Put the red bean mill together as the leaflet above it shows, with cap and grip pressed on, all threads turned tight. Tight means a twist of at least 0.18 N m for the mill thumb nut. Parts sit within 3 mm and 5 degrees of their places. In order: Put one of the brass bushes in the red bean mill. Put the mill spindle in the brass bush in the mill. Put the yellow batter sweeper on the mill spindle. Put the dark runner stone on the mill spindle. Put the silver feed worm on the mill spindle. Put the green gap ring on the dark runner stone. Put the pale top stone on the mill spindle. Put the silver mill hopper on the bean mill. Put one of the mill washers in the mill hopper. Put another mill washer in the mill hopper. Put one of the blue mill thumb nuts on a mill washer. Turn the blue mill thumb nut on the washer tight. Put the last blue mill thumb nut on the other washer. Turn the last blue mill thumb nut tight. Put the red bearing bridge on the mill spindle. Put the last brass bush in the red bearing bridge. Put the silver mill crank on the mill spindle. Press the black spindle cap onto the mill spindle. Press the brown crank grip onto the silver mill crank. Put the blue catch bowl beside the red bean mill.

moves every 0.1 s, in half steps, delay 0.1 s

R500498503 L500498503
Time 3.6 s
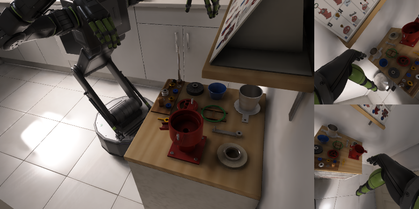C543 R448576424500600500572500431096t515488623i521606624m504606625r487607622l472604602e365565426 L531580470500600500429500570096t515512623i521394624m504394625r487393622l472396602e525570554

R500492503 L500494503
R500484503e500486500 L498484503e500486500
R498476503e500478500 L498476503e500478500
R498480503e498480499 L499478502e500480500
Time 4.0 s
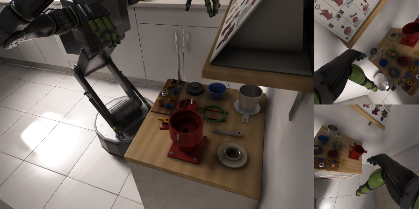C543 R448574424500600500572500431096t515488623i521606624m504606625r487607622l472604602e365564426 L531578470500600500429500570096t515512623i521394624m504394625r487393622l472396602e525569554

L500492503
hold
hold
hold
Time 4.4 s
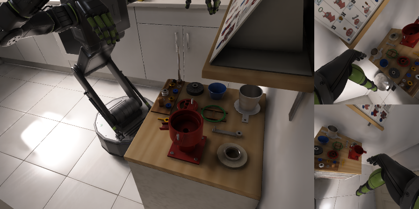C543 R448573424500600500572500431096t515488623i521606624m504606625r487607622l472604602e365561426 L531577470500600500429500570096t515512623i521394624m504394625r487393622l472396602e525566554

L476508512496500502500
L453520520494500505500
L433532530491500509500
L422538535490500510500
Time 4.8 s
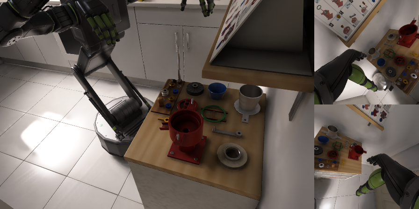C543 R448573424500600500572500431096t515488623i521606624m504606625r487607622l472604602e365561426 L525580472498600497429500570096t515512623i521394624m504394625r487393622l472396602e526568556

L417540536489500512500
L418538534489500512500
L433530530491500509500
L452522522495500506500
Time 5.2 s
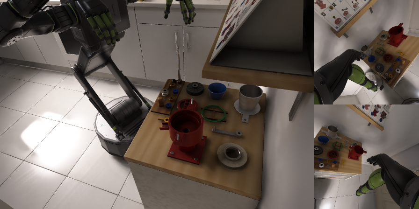C543 R448573424500600500572500431096t515488623i521606624m504606625r487607622l472604602e365561426 L507589479490599489429501570096t515512623i521394624m504394625r487393622l472396602e529576561

L475510511
L492502504
hold
hold
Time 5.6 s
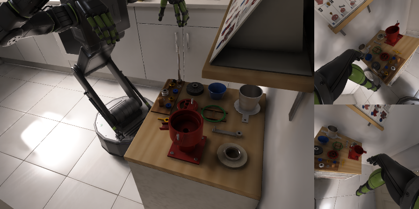C543 R448573424500600500572500431096t515488623i521606624m504606625r487607622l472604602e365561426 L503591481488599488428500570096t515512623i521394624m504394625r487393622l472396602e529578562

hold
hold
L499494504
hold
hold
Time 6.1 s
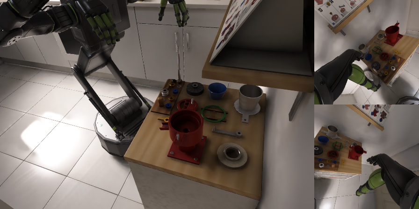C543 R448573424500600500572500431096t515488623i521606624m504606625r487607622l472604602e365561426 L503590481488599488428500570096t515512623i521394624m504394625r487393622l472396602e529578562

hold
B501498501
B504492505
B508482512
R498500496 L495500496500500500500 B513473518
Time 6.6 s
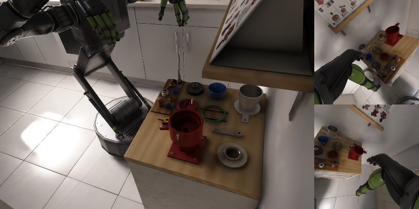C543 R448573424500600500573500431096t515488623i521606624m504606625r487607622l472604602e365561424 L503590481488598487428500569096t515512623i521394624m504394625r487393622l472396602e529578562

L493500492 B518464523
B522457528
B525451533
B527446536
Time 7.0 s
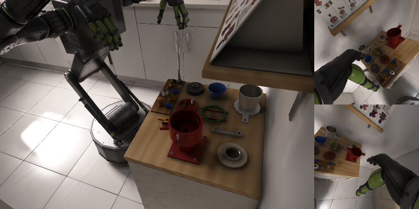C543 R451573411500600500577500436096t515488623i521606624m504606625r487607622l472604602e369561407 L502590472489598487424500565096t515512623i521394624m504394625r487393622l472396602e523578554

B530442539
B531439541
B532438541
B531440540
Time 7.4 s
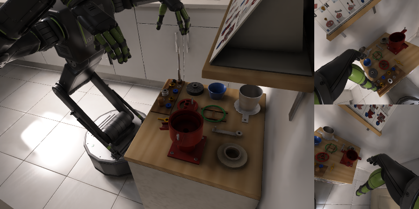C543 R459573391500600500584500445096t515488623i521606624m504606625r487607622l472604602e378561377 L503590457490598485417500555096t515512623i521394624m504394625r487393622l472396602e514578541

B531441539
B528445537
B526449534
B522455530
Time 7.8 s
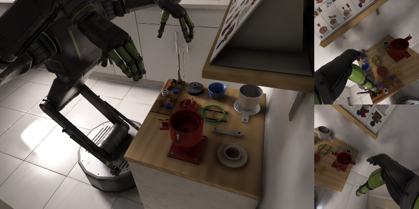C543 R470573369500600501590500455096t515488623i521606624m504606625r487607622l472604602e390561347 L505591441492599485411500545096t515512623i521394624m504394625r487393622l472396602e506578526

B519461526
B515469521
B511479514
B506488508
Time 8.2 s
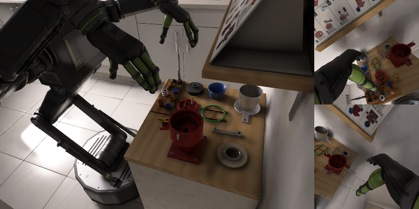C543 R478573357500600501593500463096t515488623i521606624m504606625r487607622l472604602e401561328 L507590431494599484408500538096t515512623i521394624m504394625r487393622l472396602e502578516

hold
hold
hold
hold
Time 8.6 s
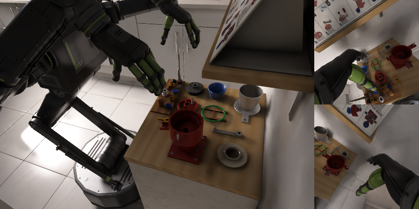C543 R480573356500600500593500464096t515488623i521606624m504606625r487607622l472604602e403561325 L508590430494598484407500537096t515512623i521394624m504394625r487393622l472396602e501578515

hold
hold
hold
hold
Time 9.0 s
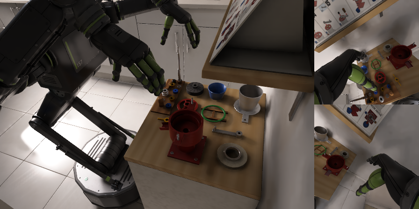C543 R480573355500600500593500464096t515488623i521606624m504606625r487607622l472604602e403561325 L508591429494598484407500537096t515512623i521394624m504394625r487393622l472396602e501578514

hold
hold
Li501500500m501500500r500516501l500505502
Li502500500r500543492l502529507
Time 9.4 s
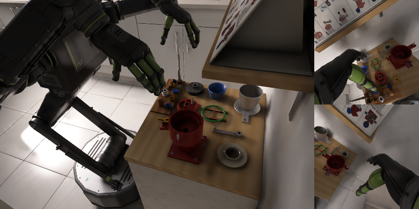C543 R480573355500600500593500464096t515488623i521606624m504606625r487607622l472604602e403561325 L508590429494598484407500537096t515512623i521394624m504394625r487393622l472396602e501578514

R499498502 Li502500500m502500500r502562465l506558491
Lr503547448l507558463
Ll505532455
Ll501507470
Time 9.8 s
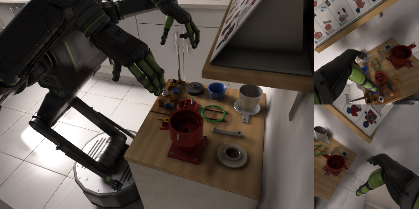C543 R480573355500600500593500464096t515488623i521606624m504606625r487607622l472604602e403561325 L508590429494598484407500537096t515512623i523394624m506394625r489457589l478455593e501578514

Ll500499487
L499500502t500497501i501504501m500504500r500499496
L496516505501500498500t500488501i501515501m500512500
L493536510502502497500m500512500
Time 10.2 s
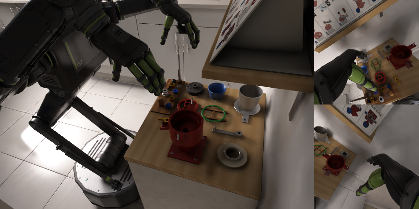C543 R480573355500600500593500464096t515488623i521606624m504606625r487607622l472604602e403561325 L508591429494598484407500537096t515512623i523396625m506395625r490460569l479461561e501578514

L488560513502502497500t500488500i500511500m500512500r500500499
L487576515505502496500t500489500i500511500m500512500
L485586517506504495500t500487500i500512500m500512500
L486588519505504494500t500487500i500511500m500512500
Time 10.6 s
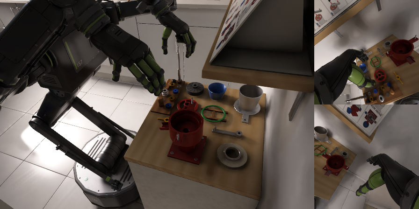C543 R480573355500600500593500464096t515488623i521606624m504606625r487607622l472604602e403561325 L506602431496599486407502538069t515496624i524413626m506411625r490460567l479461560e501584518

L486586519504502495500t500489500i500505500m500512500
L484586518505502496500t500492500i500505500m500505500e490538525
L485586517506504495500t500498500i500504500m500504500
L485588517505504494500t500498500
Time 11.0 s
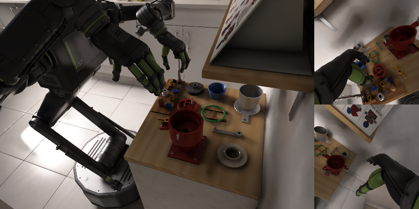C543 R480573355500600500593500464096t515488623i521606624m504606625r487607622l472604602e403561325 L504622435499599490408504540043t515482624i524423626m506425625r490460567l479461560e499594523

L485588517505502494500t500496499i499503499m500504499r500500499l500499499
L484586518505502494500t500499500i500501500m500501500
L484586518505504494500
L485584517505504494500t500501500e484534515
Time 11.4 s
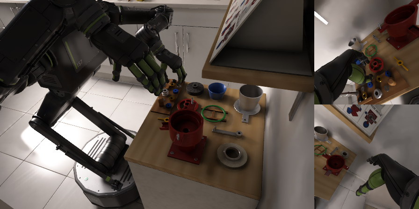C543 R480573355500600500593500464096t515488623i521606624m504606625r487607622l472604602e403561325 L501641439504600494410506542036t515479624i523428625m506428625r490460566l479461559e495604527

L489566515
L492546511502500497500
L495526506
L496510502
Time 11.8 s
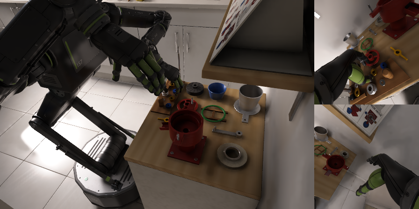C543 R480573355500600500593500464096t515488623i521606624m504606625r487607622l472604602e403561325 L499655442507600496410508544038t515480624i524427626m506427625r490460566l479460559e492610530

hold
hold
hold
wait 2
L502512501
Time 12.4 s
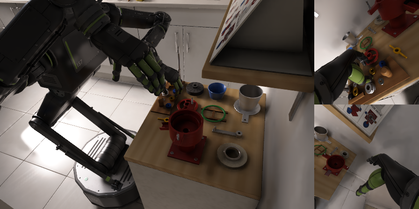C543 R480573355500600500593500464096t515488623i521606624m504606625r487607622l472604602e403561325 L499657442507600496410508544038t515480624i524427626m506427625r490460566l479460559e492611530

L503526500500502500500
L500532500
L499526502500500500500
L499514502
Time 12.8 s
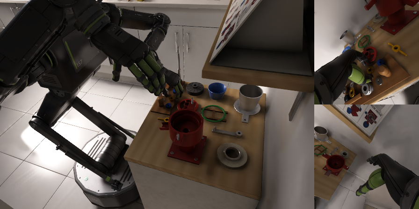C543 R480573355500600500593500464096t515488623i521606624m504606625r487607622l472604602e403561325 L499662441507600497411508545038t515480624i524427626m506427625r490460566l479460559e491613530

hold
hold
Lt500496500i500506500m500505500
hold
Li500506500m500505500
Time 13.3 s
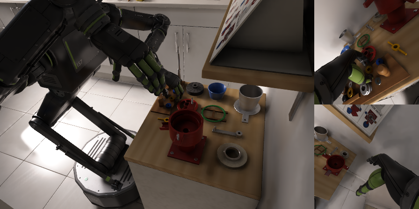C543 R480573355500600500593500464096t515488623i521606624m504606625r487607622l472604602e403561325 L499664441507600497411508544036t515479624i524428626m506428625r490460566l479460559e491614530

Lt500497501i500506500m500505500
Lt500497501i500506500m500505500
Lt500496500i500506500m500505500
Lt500499500i500502500m500505500
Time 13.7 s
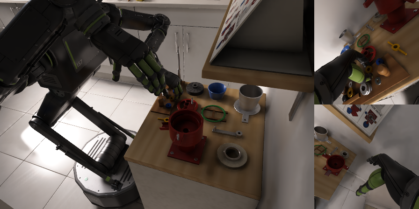C543 R480573355500600500593500464096t515488623i521606624m504606625r487607622l472604602e403561325 L499664441507600497411508544025t515475625i524436626m506435625r490460566l479460559e491614530

Lm500505500
Lt500497499i499503499m500501499
Lt500491498i499505499m500501499r500500499
Lt500489498i499506499m500502499r500500497l500500497
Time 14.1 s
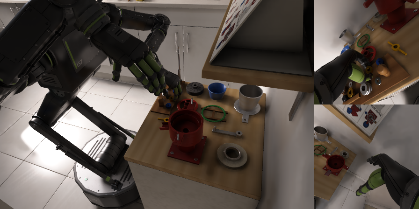C543 R480573355500600500593500464096t515488623i521606624m504606625r487607622l472604602e403561325 L499664441507600497411508544022t515476625i524438626m506439626r490460566l479460559e491614530

Lm500503499
Lt501491498i499506498r500500497
Lm500504498r500500497l501499498
Ll501499498
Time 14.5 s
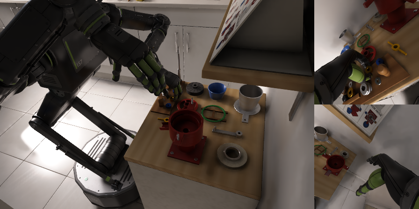C543 R480573355500600500593500464096t515488623i521606624m504606625r487607622l472604602e403561325 L499664441507600497411508544021t514474625i524438626m506438626r490460563l479460556e491614530

L499496502t502491498r500500497l500499498
L498474499
L499452494500502500500m500503499r500499498l500500498
L503440472500504500500e524472470
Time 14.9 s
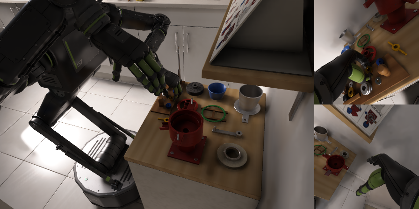C543 R480573355500600500593500464096t515488623i521606624m504606625r487607622l472604602e403561325 L499662441507600497411508544021t515474625i524439626m506439625r490460559l479459554e491613530

L505436449500508500500
L506434428500510500500r499499499l500499499
L505434415500510500500
L506436410500510500500
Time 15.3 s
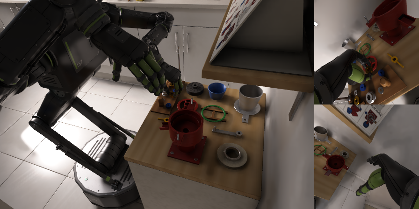C543 R480573355500600500593500464096t515488623i521606624m504606625r487607622l472604602e403561325 L500649431507600496413508549021t515474625i524439626m506438625r490459558l479459552e496608520

L508434411500510500500e519464413
L509434410498510499500e514460413
L512438409498510499500e507464416
L514444406498510499500e501468417
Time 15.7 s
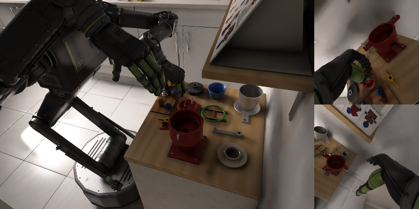C543 R480573355500600500593500464096t515488623i521606624m504606625r487607622l472604602e403561325 L502635412506600496417507555021t515474625i524439626m506438625r490458558l478458552e501601501

L518450404498510499500e496468418
L521462404498510499500
L525470404498510499500
L523488418498510499500
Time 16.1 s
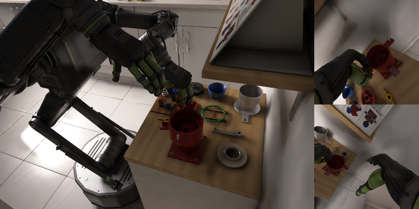C543 R480573355500600500593500464096t515488623i521606624m504606625r487607622l472604602e403561325 L506625391506600496421507561021t515474625i524439626m506438625r490458558l478458552e500594483

L519508437498508499500
L510536465
L505558489498502499500
L502562501
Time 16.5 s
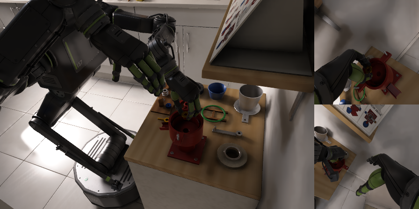C543 R480573355500600500593500464096t515488623i521606624m504606625r487607622l472604602e403561325 L509627376506600496425507566021t515474625i524439626m506438625r490458558l478458552e496594471

L501554506e498524506
L499530504
L498512503
hold
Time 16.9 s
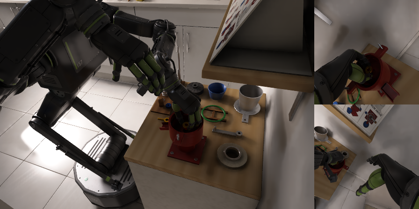C543 R480573355500600500593500464096t515488623i521606624m504606625r487607622l472604602e403561325 L510638376506600495425508566021t515474625i524439626m506438625r490458558l478458552e496599472

hold
L500496503
hold
hold
hold
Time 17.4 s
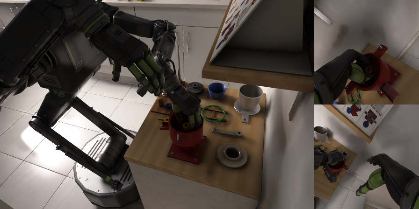C543 R480573355500600500593500464096t515488623i521606624m504606625r487607622l472604602e403561325 L510639376506600495425508566021t515474625i524439626m506438625r490458558l478458552e496599472

L498506503499500502500
L496514505
L496516505
L498514503
hold
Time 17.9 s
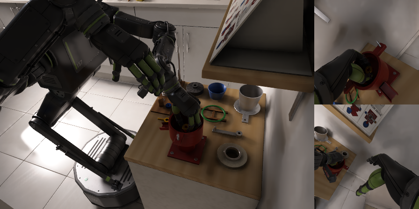C543 R480573355500600500593500464096t515488623i521606624m504606625r487607622l472604602e403561325 L509641376505600495425507566021t515474625i524439626m506438625r490458558l478458552e495601473

hold
hold
L500498503t500495499i499503499m500501499
Lt499500500i500501500m500501500
Lt500502500i500498500m500498500
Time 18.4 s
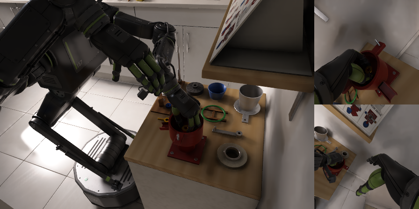C543 R480573355500600500593500464096t515488623i521606624m504606625r487607622l472604602e403561325 L509642376505600495425508566021t515474625i524438626m506439625r490458558l478458552e495602473

Lt500504500i500496500m500495500
Li500496500
Lt500501500
Lt500498500m500495501
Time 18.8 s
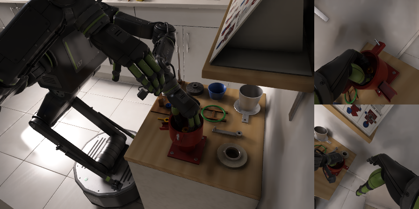C543 R480573355500600500593500464096t515488623i521606624m504606625r487607622l472604602e403561325 L509643376505600495425508566027t515478625i524435626m506438624r490458558l478458552e495602473

Lm500495501
L502494501m500494501
L502490501m500493501
L502488501
Lm500493501
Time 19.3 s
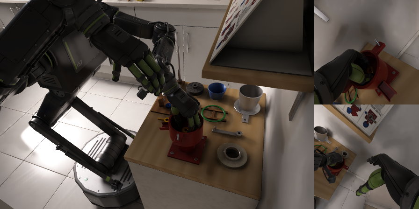C543 R480573355500600500593500464096t515488623i521606624m504606625r487607622l472604602e403561325 L509642376506600494425508566027t515476625i524434626m506435625r490458558l478458552e495602473

hold
hold
L502470501
L503440502i500501500m500496501
L501428506499500502500t500499500i500499500
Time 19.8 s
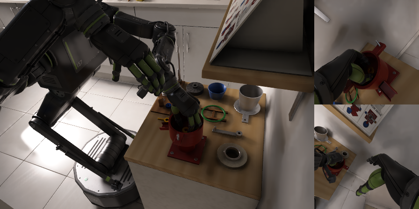C543 R480573355500600500593500464096t515488623i521606624m504606625r487607622l472604602e403561325 L509640376505600495425508566029t515476625i524434626m506432625r490458558l478458552e496601473

L501434513498498503500t500498500i500498500m500502500r500500503l500502504
L512446538495496504500m500503500r500501504l500501503
L523458567494494505500l501502505e521488563
L531472590494492505500t500499500r500500502l501501504e523494584
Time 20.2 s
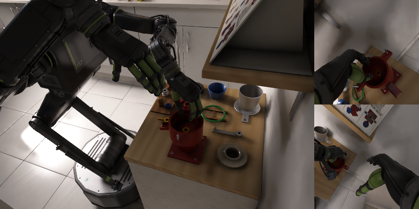C543 R480573355500600500593500464096t515488623i521606624m504606625r487607622l472604602e403561325 L511626379504600493424508565028t515475625i524432626m506432626r490459560l478460555e498595475

L533480601494492505500r500500502l501501503e519498593
L531492607495494506500r500500502
L528500604496494505500r500500502l500500501
L527506606496492505500r500500502l500500501
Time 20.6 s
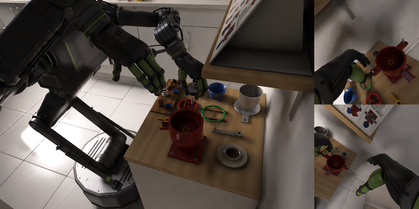C543 R480573355500600500593500464096t515488623i521606624m504606625r487607622l472604602e403561325 L518622400501599488420507560027t515474625i524432626m506433626r490459563l479461558e502595496

L524512607495492504500
L525516608495492504500
L524518607496494505500r500501501e473508604
L521522607496494505500e467502600
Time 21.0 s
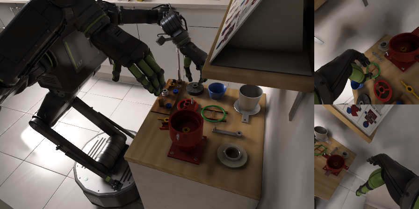C543 R480573355500600500593500464096t515488623i521606624m504606625r487607622l472604602e402561325 L523625422499599484417508555027t515474625i524432626m506433626r490459565l478461559e499599518

L519524606496492502500e459502601
L518526605496492502500
L515528605495492504500
L508530605495492504500
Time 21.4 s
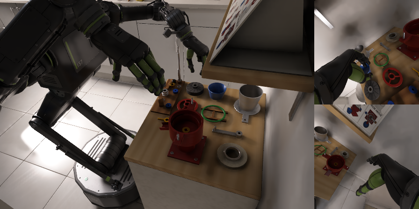C543 R480573355500600500593500464096t515488623i521606624m504606625r487607622l472604602e403561325 L528630444497598481414507550027t515474625i524432626m506433626r490460566l478461559e490599540

L501534604495492504500
L488536601495490504500
L475536596495488504500
L453536582493488502500
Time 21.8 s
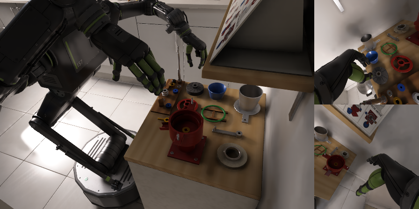C543 R480573355500600500593500464096t515488623i521606624m504606625r487607622l472604602e403561325 L528638466496597477411507544027t515474625i524432626m506433626r490460566l478461559e476597558

L437536566492488504500
L438528541495490504500
L449518522498492503500
L470508510499496502500
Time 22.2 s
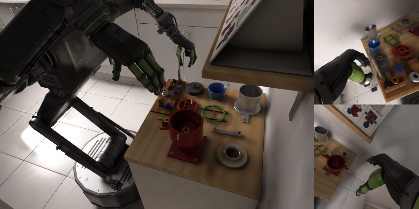C543 R480573355500600500593500464096t515488623i521606624m504606625r487607622l472604602e403561325 L517645480496596472407507536027t515474625i524432626m506433626r490460566l478461559e461589570

L488502503
L497500500
hold
hold
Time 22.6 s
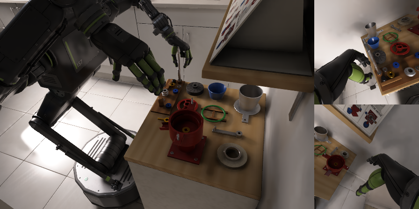C543 R480573355500600500593500464096t515488623i521606624m504606625r487607622l472604602e403561325 L513647482496596471406506534027t515474625i524432626m506433626r490460566l478461559e458587572

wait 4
L498498499
hold
L498498499
hold
hold
L493504485
L487510471
